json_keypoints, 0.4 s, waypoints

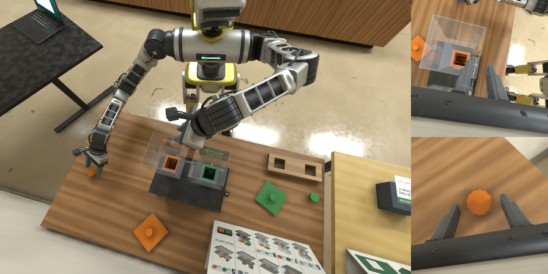R 509 -558 38, 58 -41 -71, -58 -82 0, 68. L 467 -82 427, -11 -57 -82, -98 21 -1, 24. Base. Camera 683 8 933, -38 -2 -92, -5 100 -1
{"right": {"points": [439.8, -509.0, 123.1, 534.4, -522.2, 38.2, 483.7, -593.7, 38.0]}, "left": {"points": [480.3, -14.4, 525.3, 445.2, -77.9, 427.2, 488.0, -86.9, 427.5]}, "base": [0.0, 0.0, 0.000]}

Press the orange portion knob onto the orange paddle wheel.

{"right": {"points": [449.4, -515.4, 111.1, 544.1, -528.5, 26.5, 493.5, -600.0, 26.2]}, "left": {"points": [480.1, -14.3, 525.3, 445.1, -77.8, 427.2, 487.9, -86.8, 427.6]}, "base": [-0.1, 0.0, 0.000]}
